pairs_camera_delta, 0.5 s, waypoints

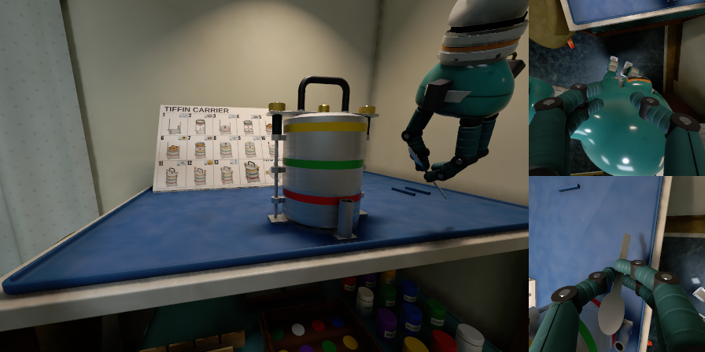R 259 -17 301, 20 78 60, 33 52 -79, 1, tips 0 -9 146, 12 5 145, -12 13 147. L -80 -254 -4, 1 98 18, 100 -1 0, 32, tips 0 25 145, 12 -24 147, -12 -24 147. Base. Head 16 11. Camera 153, 0 -98 -18

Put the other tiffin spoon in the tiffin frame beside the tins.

R: position x=-60 y=-19 z=-27 rotation rx=+6.0 ry=+18.4 rz=+28.4 grip=-1 thumb thumb_x=+0 thumb_y=+4 thumb_z=-2 index index_x=+0 index_y=-1 index_z=+0 middle middle_x=+0 middle_y=-8 middle_z=-3 | L: position x=+0 y=+0 z=+0 grip=+1 thumb thumb_x=+0 thumb_y=+0 thumb_z=+0 index index_x=+0 index_y=+0 index_z=+0 middle middle_x=+0 middle_y=+0 middle_z=+0 | base forward=+0 left=+0 turn_left=+0.0
